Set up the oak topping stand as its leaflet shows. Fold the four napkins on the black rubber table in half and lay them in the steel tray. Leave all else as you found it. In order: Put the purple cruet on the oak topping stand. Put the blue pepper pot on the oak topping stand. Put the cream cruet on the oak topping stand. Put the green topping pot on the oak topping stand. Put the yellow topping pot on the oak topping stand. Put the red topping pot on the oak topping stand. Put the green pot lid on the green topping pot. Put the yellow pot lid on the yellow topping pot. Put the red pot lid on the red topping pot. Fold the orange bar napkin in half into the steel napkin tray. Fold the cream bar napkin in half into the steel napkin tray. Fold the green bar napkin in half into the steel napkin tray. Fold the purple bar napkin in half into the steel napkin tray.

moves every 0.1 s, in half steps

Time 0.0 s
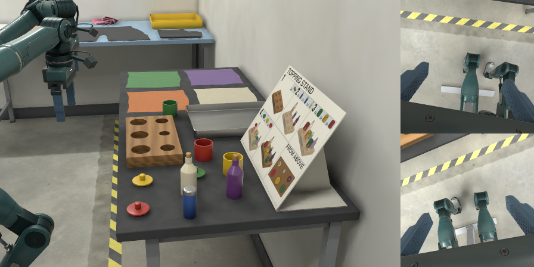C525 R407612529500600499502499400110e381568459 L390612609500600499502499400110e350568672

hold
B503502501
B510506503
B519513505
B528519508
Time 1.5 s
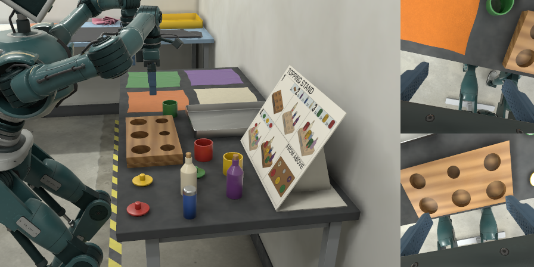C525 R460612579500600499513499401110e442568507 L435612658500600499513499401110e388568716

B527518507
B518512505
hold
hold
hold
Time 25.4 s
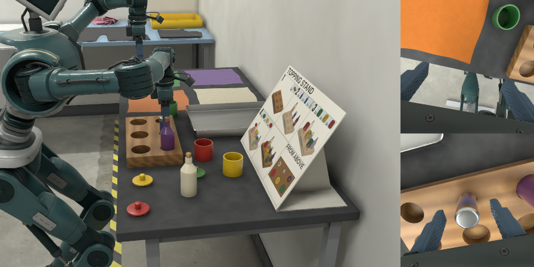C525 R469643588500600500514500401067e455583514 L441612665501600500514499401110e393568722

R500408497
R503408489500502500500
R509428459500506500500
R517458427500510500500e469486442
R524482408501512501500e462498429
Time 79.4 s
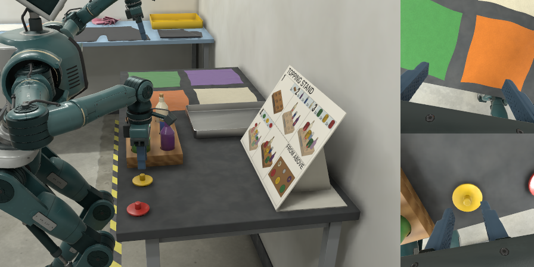C525 R456649522500600500503500400040e404595467 L440603724525597504514500401110e364590732

R500518500500502500500
hold
hold
hold
R499506501
R499514501
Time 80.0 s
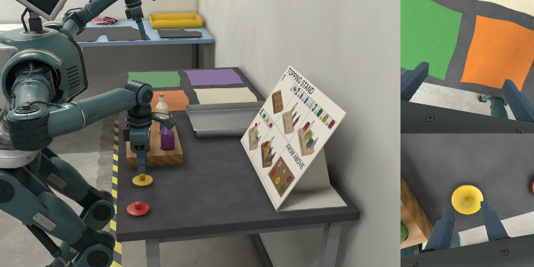C525 R456652522500600500502500400040e404596467 L440603724525597504514500401110e364590732

R497524500
R499528501
R499532501
R500530500
R499524499
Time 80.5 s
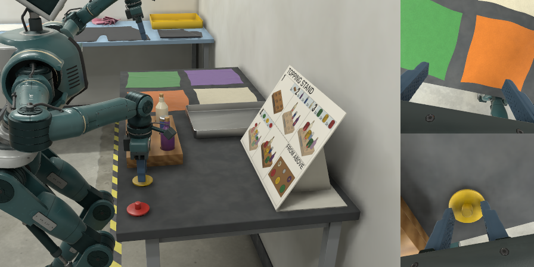C525 R456659522500600500502500400040e405597467 L440603724525597504514500401110e364590732

R500516500
hold
hold
hold
R500500500500500500460
hold
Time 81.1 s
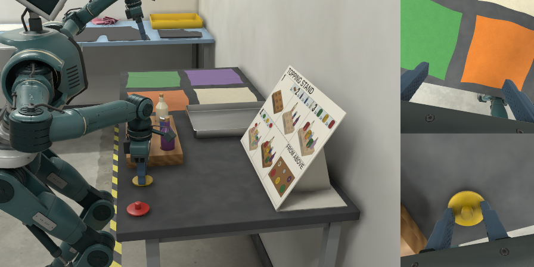C525 R456661522500600500502500400036e405597467 L440603724525597504514500401110e364590732

hold
hold
hold
hold
hold
hold
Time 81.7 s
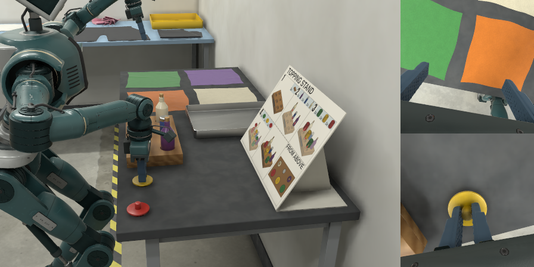C525 R456661522500600500502500400015e405597467 L440603724525597504514500401110e364590732

R500478500
R500454500
R499430499
R499416501
R498406510499498501500
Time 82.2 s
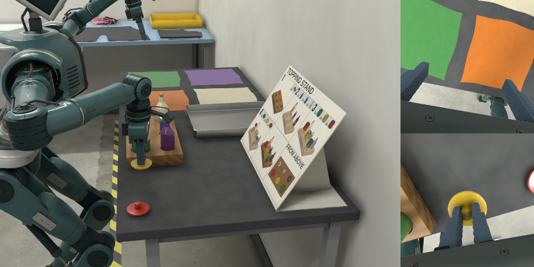C525 R456644522500600501502501400015e404595467 L440603724525597504514500401110e364590732

R496408522497496500500e529480511
R492434553499494501500e550474519
R489464583500494500500e570472529
R487486599500494500500e580470540
R485496606500494500500e588470552
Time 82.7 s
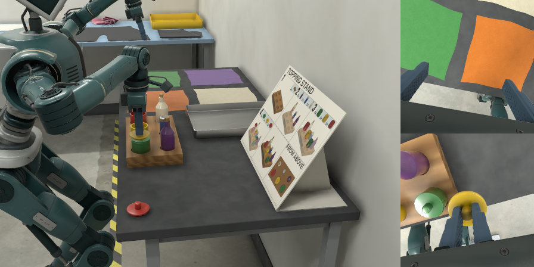C525 R453632541500600499507499400015e419589473 L440603724525597504514500401110e364590732

R485500606500494500500
R485502606501494501500
R487502604501494501500
R487502604501494501500
R487504604501494499500e568474592
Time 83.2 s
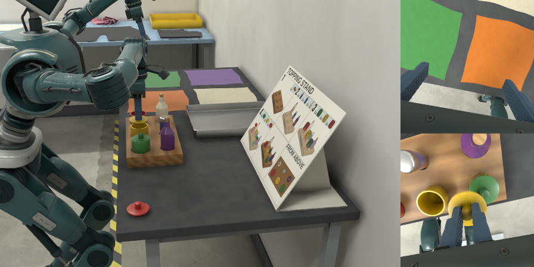C525 R450632570500600499513499401015e442583493 L440603724525597504514500401110e364590732

R486508600501496499500
R489524580
R495542554
R499544528
R500534511
